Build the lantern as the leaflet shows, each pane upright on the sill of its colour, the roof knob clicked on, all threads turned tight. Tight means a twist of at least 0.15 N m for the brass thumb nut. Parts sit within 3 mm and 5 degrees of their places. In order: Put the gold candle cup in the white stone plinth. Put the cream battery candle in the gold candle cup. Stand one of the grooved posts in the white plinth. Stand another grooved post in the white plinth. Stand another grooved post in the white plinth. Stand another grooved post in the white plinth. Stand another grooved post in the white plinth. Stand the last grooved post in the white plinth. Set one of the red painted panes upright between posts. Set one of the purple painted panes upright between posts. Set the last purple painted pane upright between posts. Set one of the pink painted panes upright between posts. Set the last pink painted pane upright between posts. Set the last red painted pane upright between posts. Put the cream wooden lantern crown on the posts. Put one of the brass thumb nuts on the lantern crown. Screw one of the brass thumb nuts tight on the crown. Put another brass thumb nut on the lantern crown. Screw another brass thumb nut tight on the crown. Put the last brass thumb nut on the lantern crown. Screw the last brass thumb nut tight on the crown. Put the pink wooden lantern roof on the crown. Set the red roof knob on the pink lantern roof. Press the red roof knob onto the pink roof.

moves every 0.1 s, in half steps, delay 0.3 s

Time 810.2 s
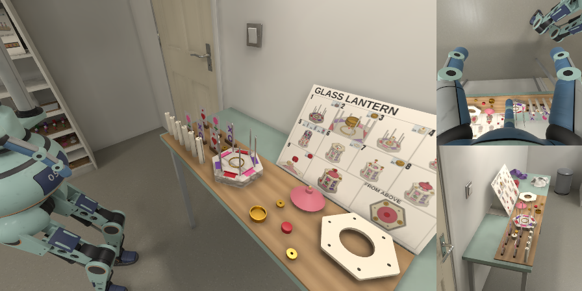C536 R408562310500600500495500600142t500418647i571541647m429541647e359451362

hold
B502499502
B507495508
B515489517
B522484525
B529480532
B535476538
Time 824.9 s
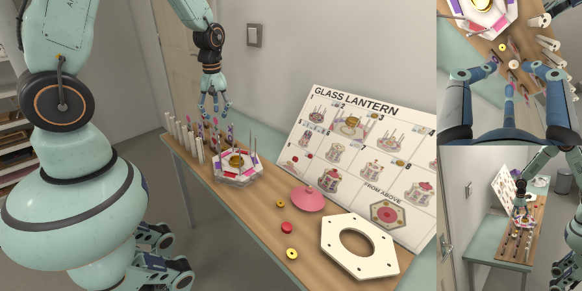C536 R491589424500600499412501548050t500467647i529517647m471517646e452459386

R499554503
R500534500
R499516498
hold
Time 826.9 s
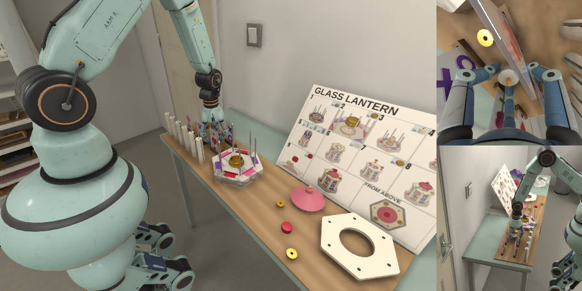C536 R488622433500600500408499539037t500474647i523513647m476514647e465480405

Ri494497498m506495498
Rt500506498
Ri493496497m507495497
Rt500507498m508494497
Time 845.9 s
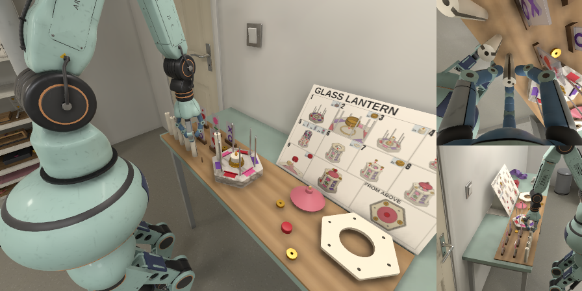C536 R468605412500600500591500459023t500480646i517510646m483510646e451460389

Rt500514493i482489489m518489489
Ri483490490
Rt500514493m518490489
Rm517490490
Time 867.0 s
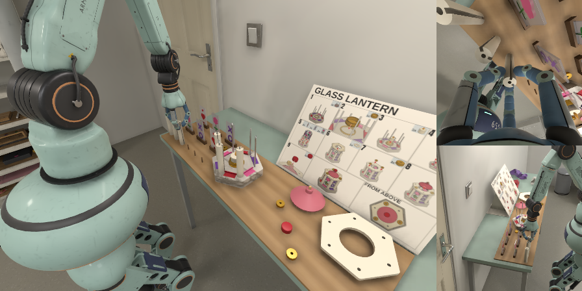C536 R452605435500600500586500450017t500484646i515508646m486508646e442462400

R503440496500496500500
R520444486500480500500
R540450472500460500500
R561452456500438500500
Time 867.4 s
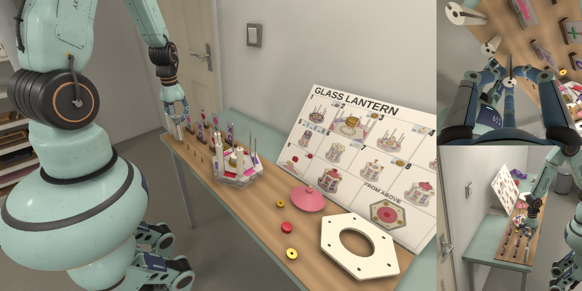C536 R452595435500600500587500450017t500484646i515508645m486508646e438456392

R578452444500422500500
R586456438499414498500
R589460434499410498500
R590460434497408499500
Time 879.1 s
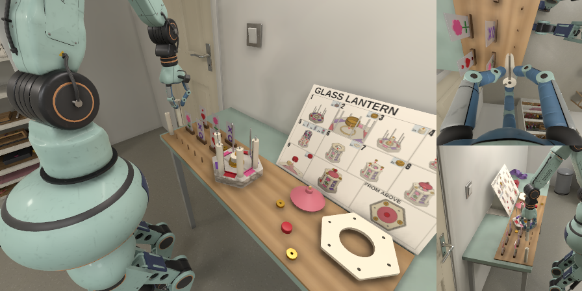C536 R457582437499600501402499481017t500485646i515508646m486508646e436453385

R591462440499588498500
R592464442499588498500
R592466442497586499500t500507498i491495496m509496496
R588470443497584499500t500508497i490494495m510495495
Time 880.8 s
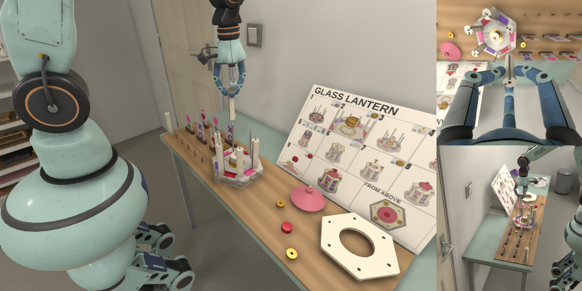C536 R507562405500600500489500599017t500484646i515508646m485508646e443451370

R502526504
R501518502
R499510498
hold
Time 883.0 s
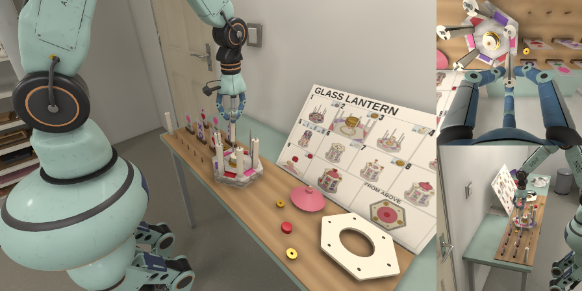C536 R506588405499600499488501599017t500484646i515508646m485508646e458460379

R500522500
R500510500
R500504500
hold
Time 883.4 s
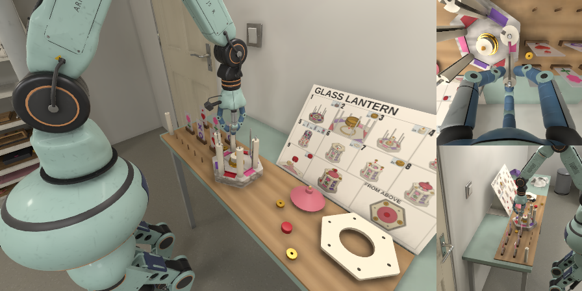C536 R506596405499600499488501599017t500484646i515508646m485508646e463463381

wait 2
Rt500503498i496498498m504498498
R500500500t500501500i499500500m501500500
Rt500498500i502501500m498501500
Rt500496500i503502500m496502500
Rt500495500i504502500m496502500
Rt500496500
R500496500t500497500
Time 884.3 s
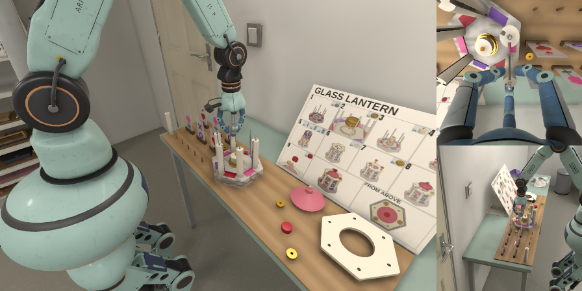C536 R506598405499600499488500599020t500483646i517509646m484509646e463464381

R500478500t500498500i501501500m499501500
R500458500
R498440501
R495432504500504500500t500497500i502501500m498501500
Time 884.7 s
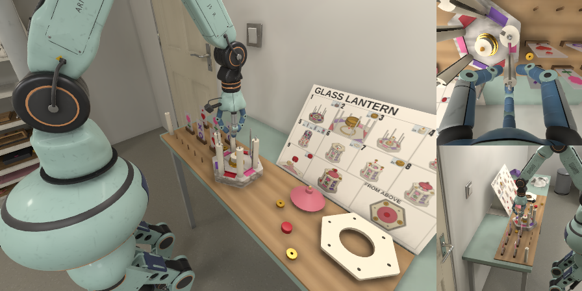C536 R506597405499600499488500599028t500478646i520511646m481511646e463464381

R477438517500516500500
R455450532500530500500
R431464550500544500500m499501500
R413478565500556500500
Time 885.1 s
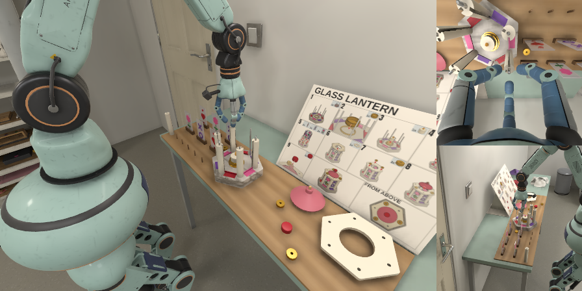C536 R506585406500600500489500599031t500477646i520512646m480512646e456458377

R407490570501562502500
R406498568501564502500
R404506569501564502500
R407510570501562502500
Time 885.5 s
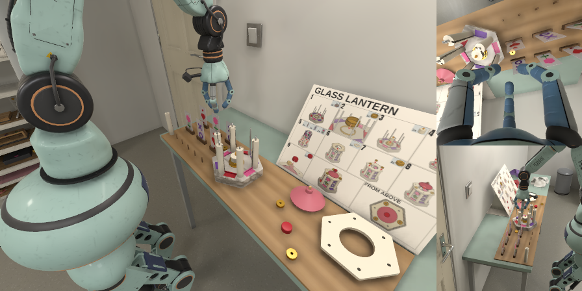C536 R489576418501600499527500596035t500474646i522512646m478513646e443452377

R407514570501562502500
R404518569503564501500
R404524569504564503500
R406528568502562504500
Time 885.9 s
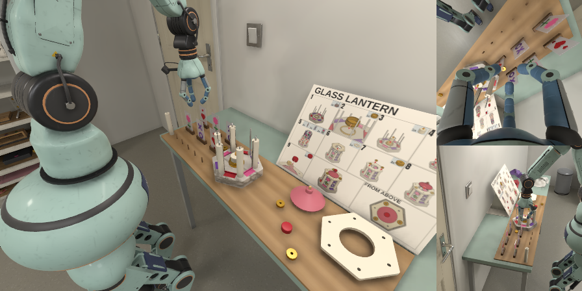C536 R471577431501600499564501577035t500474646i522512646m478513646e439452381

R410536566501558502500
R418542560501554502500
R436546547503544501500
R455548532503530501500
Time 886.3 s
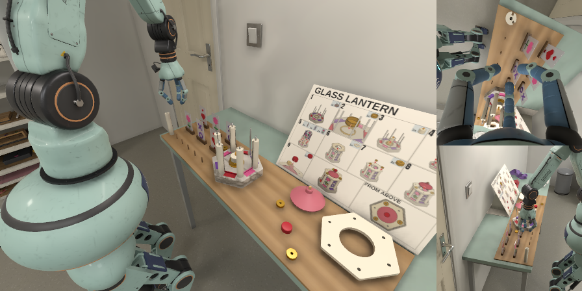C536 R448583448500600499594500534035t500474646i522512646m478513646e433456394

R477540517501516502500
R492532506
R500518500
hold
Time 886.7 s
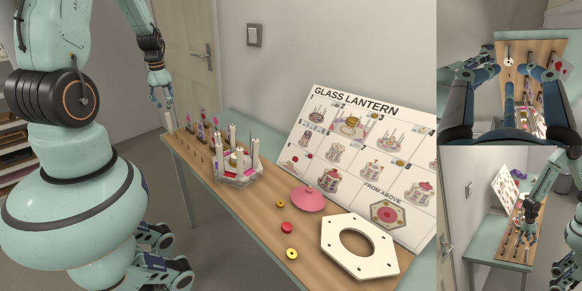C536 R436591456500600499600500507035t500474646i522512646m478513646e431461402

hold
hold
hold
hold
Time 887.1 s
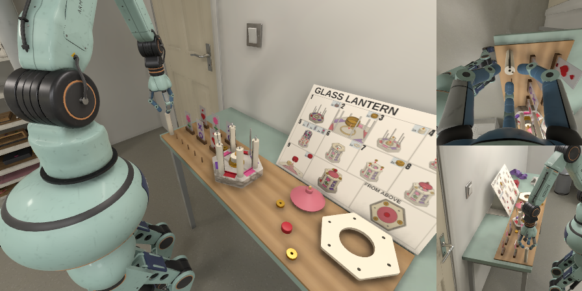C536 R435596457500600499600500504035t500474646i522512646m478513646e431463406

hold
R500514500
R502526499
R502530499
R501530502t500505500i496498500m503498500
R500528500t500509500
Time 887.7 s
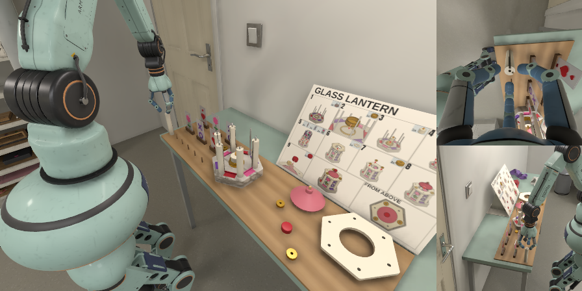C536 R435597457500600499600500504035t500474646i522512646m478513646e432464406

R500522500t500504500m503498500
R499512498t500504500i496498500m504498500
Rt500502500i496498500m504498500
Rm504498500
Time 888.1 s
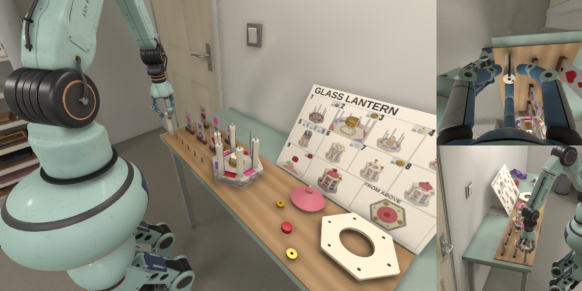C536 R436603457500600499600500505029t500479646i520511646m480512646e433467411

Rt500502500i497498499m503498499
Rt500508497i490494495m510494495
Rt500513493i484491490m516490490
Rt500512494i485492491m515491491
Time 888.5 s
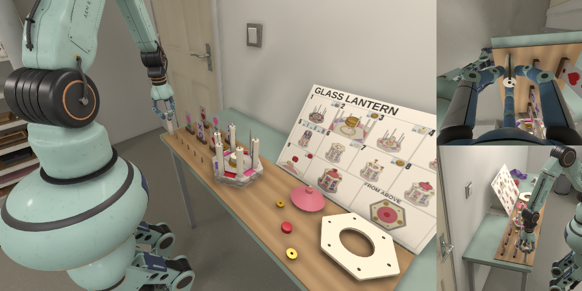C536 R435605457500600499600500505021t500482646i516509647m484510646e433468412

Rt500510495i488493493m512493493
hold
Rm513492493
R500496500i488493493
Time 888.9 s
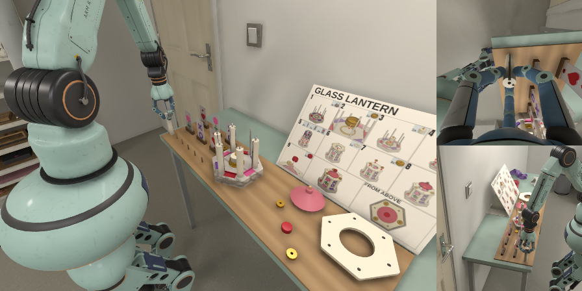C536 R435605457500600499600500504016t500485645i514508645m486509645e433468412

R500480500
R500460500
R502440499500498500500
R507428497500494500500
R528428480500476500500
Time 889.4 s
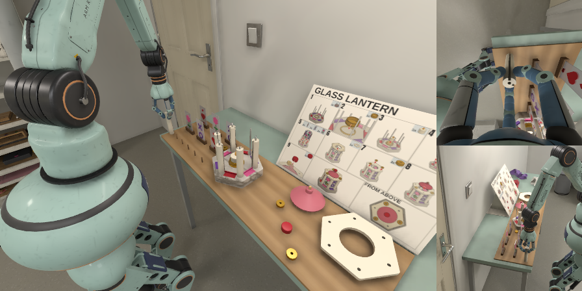C536 R436603457500600499600500504016t500484645i514508645m485509645e432467410

R552432465500454500500
R572438451500436500500
R583446446500426500500
R588452442500420500500
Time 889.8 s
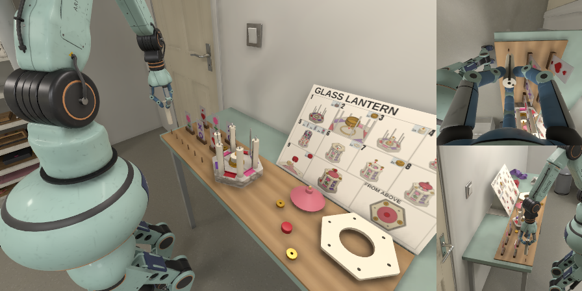C536 R438588455500600500599500513016t500484645i514508645m485509645e432459400

R591458440499418498500
R592462437498416496500
R594464436499416498500
R594468436497414499500
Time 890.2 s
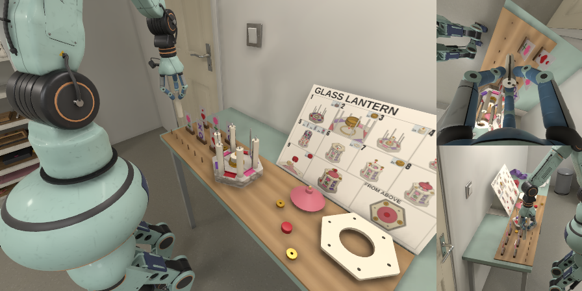C536 R458575442499600501573500568016t500484645i514508645m485509645e435451382

R597472437498412496500
R597474437498414496500
R598476435498414496500
R599478434499412498500
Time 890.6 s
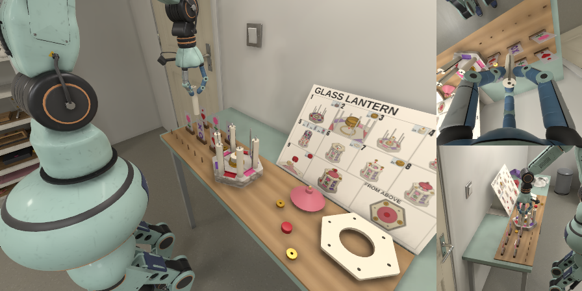C536 R478567428499600501517499599016t500484645i514508645m485509645e437450374

R598484435499412498500
R596490436498414496500
R593496439498418496500
R579504448498430496500
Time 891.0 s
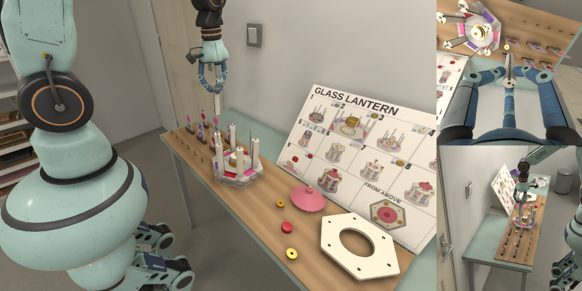C536 R499562414499600501453498588016t500484645i514508645m485509645e442451371

R560512459497446499500
R540518472497464499500
R521520488499482498500
R507512497
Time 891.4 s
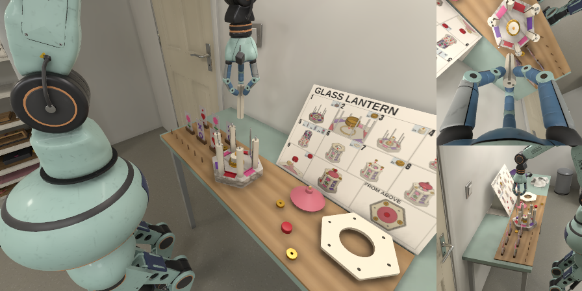C536 R517561402499600501413499549016t500484645i514508645m485509645e451454371

R502504499499498498500
hold
hold
Rt500510495i488494494
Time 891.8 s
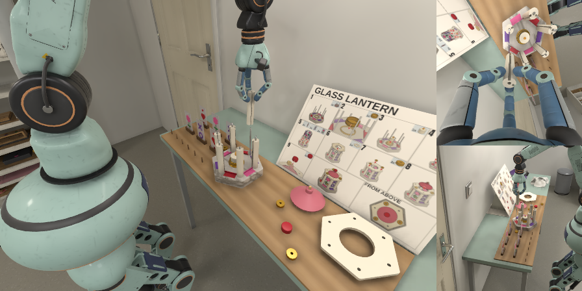C536 R522564399499600500407499538016t500484645i514508645m485509645e454455371

hold
hold
R500514500501498497500
R500526500503498496500
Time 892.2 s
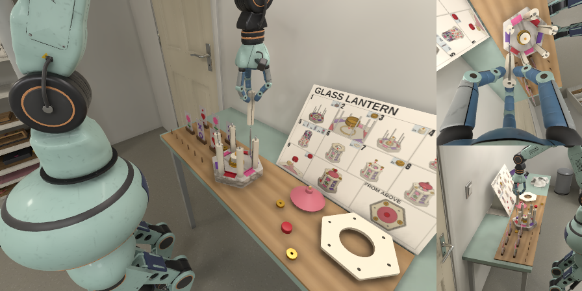C536 R522565399500600500407500537016t500485645i514508645m485509645e454455371

R499526498
R500516500
R500508500
hold
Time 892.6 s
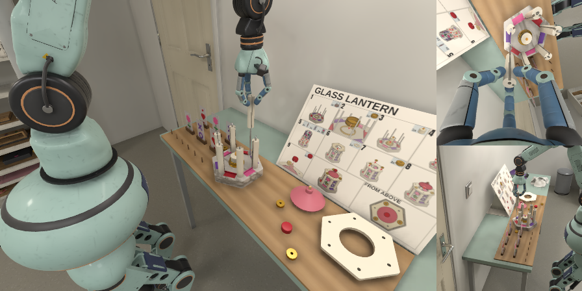C536 R522568399501600501407501536016t500485645i514508645m485509645e454456372

hold
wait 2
R500522500
R500544500
R500556500
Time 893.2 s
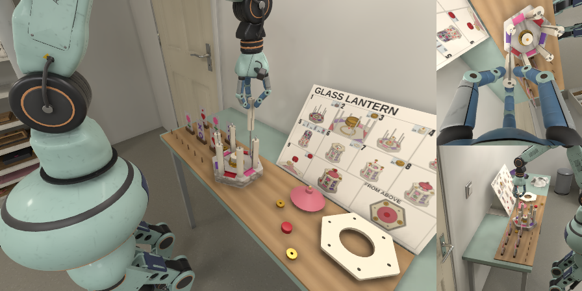C536 R522570399501600501407501536016t500485645i514508645m485509645e455456372

R501560502
R498564501
R498564501
R500560500
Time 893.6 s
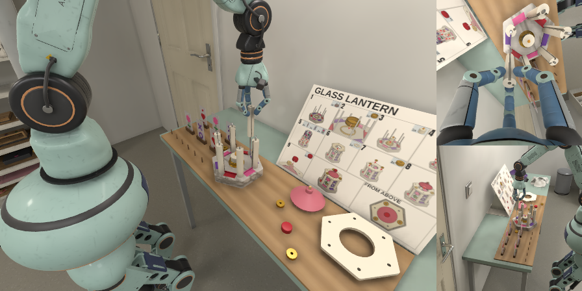C536 R522579399501600501407501536016t500485645i514508645m485509645e461460374

R500554500
R500540500
R500524500
R499512498
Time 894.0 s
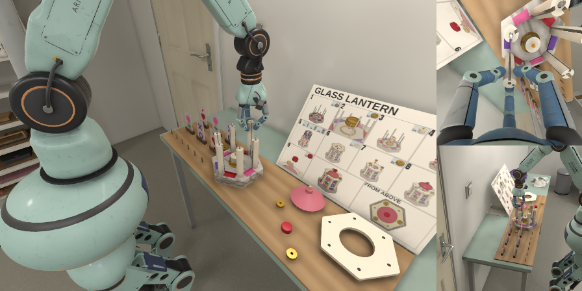C536 R521593399501600501407501536016t500485645i514508645m485509645e468466377

hold
hold
hold
hold
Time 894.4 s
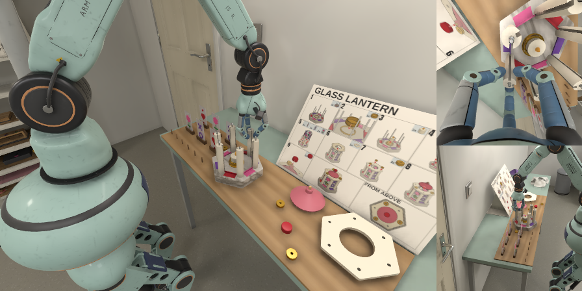C536 R522598399501600501407501536016t500485645i514508645m485509645e470467378

Rt500505498i494496498m507496497
R500500500t500499500i499500500m501500500
Rt500498500i502501500m498501500
Rt500496500i503502500m497502500
Rm497502500
Rm498501500
R500498500t500498500i502501500
R500482500t500497500i503501500m499501500
R500460500t500497501m498501501
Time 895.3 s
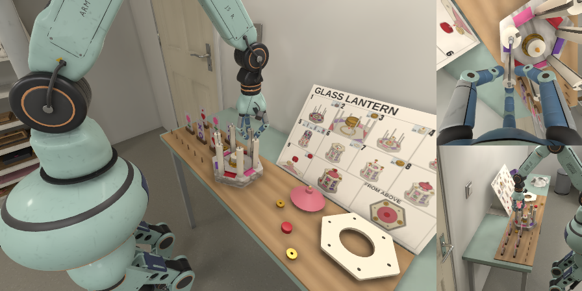C536 R522598399501600501407501536024t500480646i517510646m482511646e470467378

R498440501i502501501
R496426502500504500500
R488432508500524500500
R474452514501550502500
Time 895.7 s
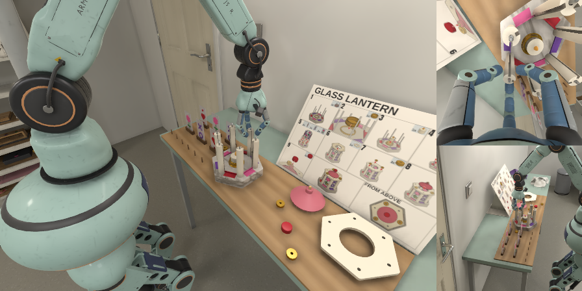C536 R522594399501600501407501536029t500478646i519511646m481511646e468465377

R462476522501574502500
R453494526501592502500
R450508530502600504500
R448516531502602504500
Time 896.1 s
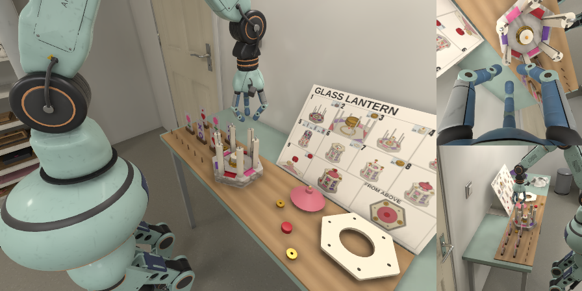C536 R517579401502600501420501560031t500477647i520512647m480512647e457457374

R449524528502602504500
R447530529502602504500
R450534530501600502500
R449538528499600503500
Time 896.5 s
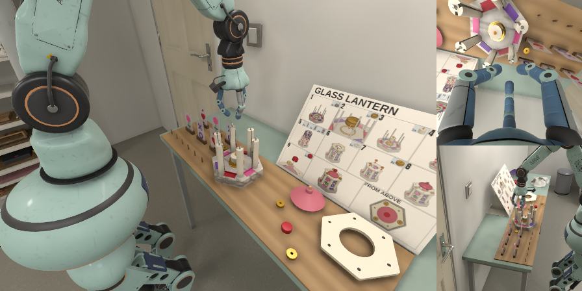C536 R508581407501600501473500596031t500477647i520512647m480512647e453456376

R454540524499590503500
R462540522501576502500
R474536516503554501500
R485530509503534501500
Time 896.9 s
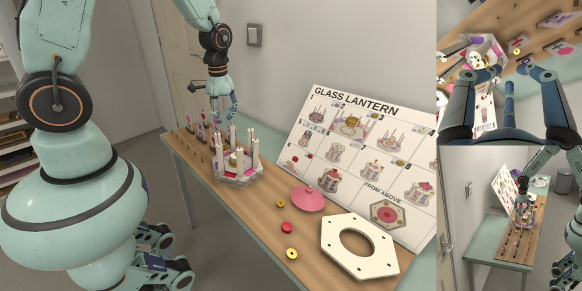C536 R495589414500600499555500584031t500477647i520512647m480512647e453458382

R491518504500516500500
hold
R500500500
hold
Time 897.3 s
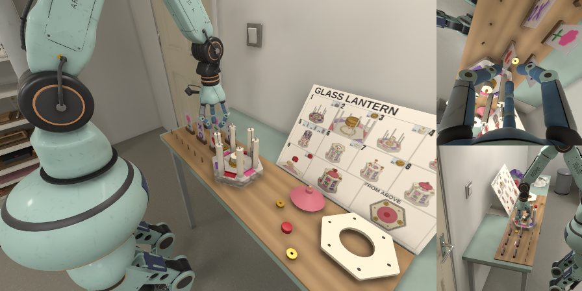C536 R490596417500600500580500560031t500477647i520512647m480512647e455460385

hold
R500500500
hold
hold
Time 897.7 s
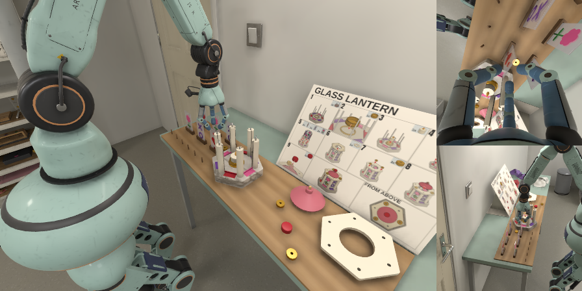C536 R490597417500600500581500559031t500477647i520512647m480512647e455461386

R498512501
R495524503
R496528502
R497526499t500505500i495497500m505497500
R497522499
R497518499t500505500i495497500
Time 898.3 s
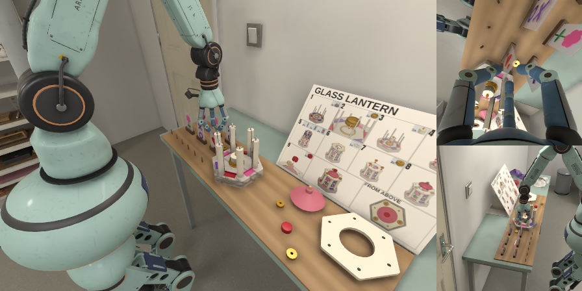C536 R489600417500600500581500559031t500477647i520512647m480512647e457463388

Rt500505500i495497500m505497500
R500502500t500505500i495497500m505497500
Rt500505500i495497500m505497500
Rt500505500i495497500m505497500
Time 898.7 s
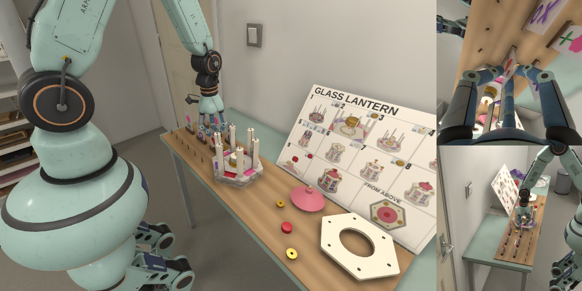C536 R488604417500600500581500559021t500481647i516509647m484509647e459465390

Rt500505500i495497500m505497500
Rt500505500i495497500m505497500
Rt500500499i499499499m506496499
Rt500506497i492495495m507495495
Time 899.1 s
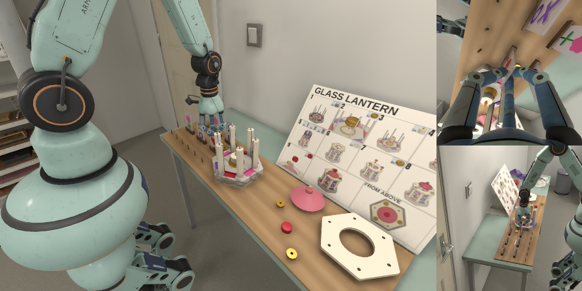C536 R488605417500600500581500559009t500487647i511506647m489506647e459465390

Rt500516491i481488486m518489486
Rt500524485i472484477m526484476
Rt500525484i471483475m528483475
Ri472483475
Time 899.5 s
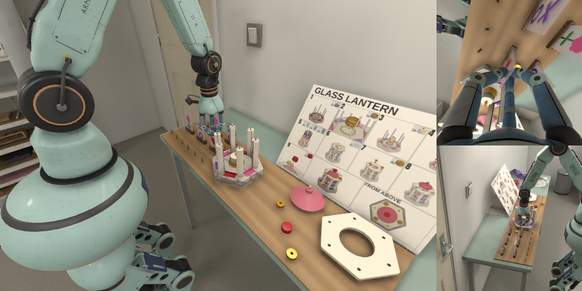C536 R488605417500600500581500559002t500489647i507504646m494504647e459465390

R500496500
R500480500
R500460500
R500432500
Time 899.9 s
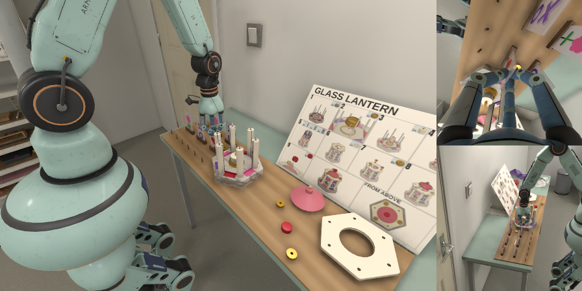C536 R488605417500600500581500559000t500491646i505504646m495504646e459465390

R502410499
R504396498501498502500
R508392494501494502500
R523394487498486501500
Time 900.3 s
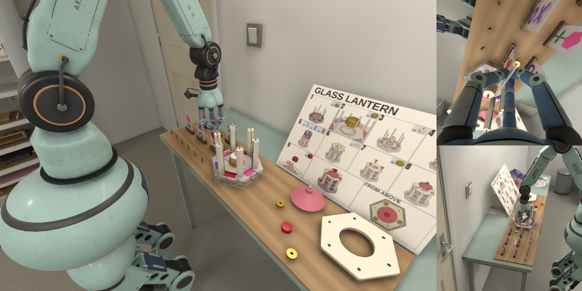C536 R489593417500600500581500559000t500491646i505504646m495504646e451457382

R539398480498476501500
R558414469498466501500
R572430460500456500500
R579458457500452500500
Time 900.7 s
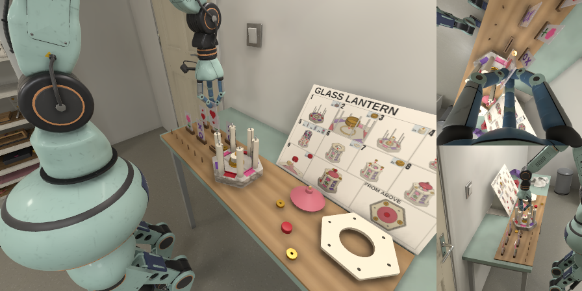C536 R492570415500600500576500565000t500491646i505504646m495504646e440450372

R575488458497454499500
R555518470497468499500
R534538482499480498500
R516538492499490498500
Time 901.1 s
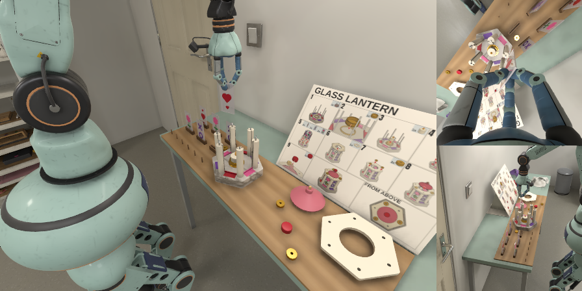C536 R507557406499600501551500586000t500491646i505504646m495504646e443451370

R505528497
R500516500
hold
hold
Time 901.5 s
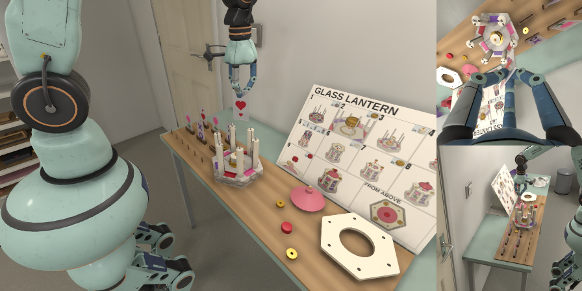C536 R514563403499600500539500592000t500491646i505504646m495504646e449453371

hold
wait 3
R500510500
R500520500499498503500
R501524502
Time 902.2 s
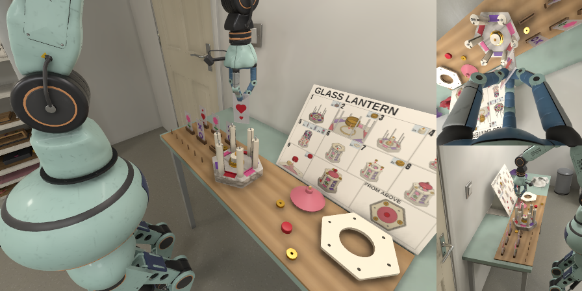C536 R514565403500600500539500592000t500491646i505504646m495504646e449453372

R501522502498500501500
R498518501
R500514500
hold
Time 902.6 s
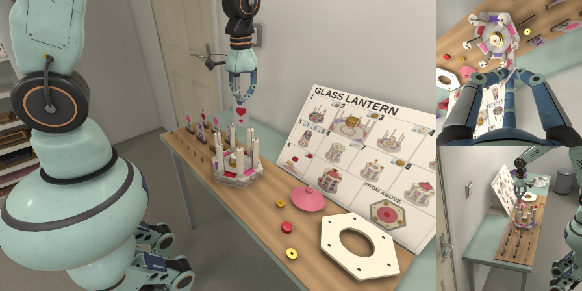C536 R514569403499600499538501592000t500491646i505504646m495504646e452455373

hold
hold
hold
hold
